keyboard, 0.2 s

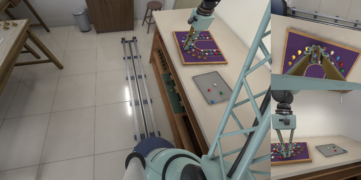R 404 575 702, 0 100 0, -19 0 98, 11. Base. Camera 625, 0 88 47, 100 0 0

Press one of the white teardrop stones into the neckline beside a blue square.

> f6 x11
